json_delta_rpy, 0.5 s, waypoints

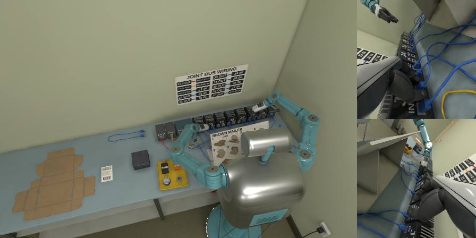R 557 -236 181, 3 3 -100, 11 99 4, 14, tips 15 26 124, 15 67 125, 6 43 75. L 603 140 48, 39 -8 -92, -18 97 -16, 15, tips 14 -25 124, 16 -66 126, 7 -44 66. Base. Camera -405 448 1492, 63 -7 -78, -18 -98 -5

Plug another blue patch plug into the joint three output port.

{"right": {"position": {"x": 0.4, "y": -0.9, "z": 0.5}, "rotation": {"roll": 0.0, "pitch": 0.0, "yaw": -0.3}, "thumb": {"thumb_x": -0.1, "thumb_y": 0.1, "thumb_z": 0.0}, "index": {"index_x": -0.3, "index_y": 0.5, "index_z": -0.1}, "middle": {"middle_x": -0.1, "middle_y": -0.3, "middle_z": -0.1}}, "left": {"position": {"x": -5.4, "y": 1.1, "z": 15.9}, "rotation": {"roll": -0.1, "pitch": 0.2, "yaw": -0.2}, "grip": 0.15, "thumb": {"thumb_x": 1.1, "thumb_y": -1.0, "thumb_z": 0.9}, "index": {"index_x": -0.4, "index_y": -0.6, "index_z": 0.0}, "middle": {"middle_x": 0.0, "middle_y": 0.5, "middle_z": 7.0}}, "base": {"forward": 0.0, "left": -0.1, "turn_left": 0.0}}
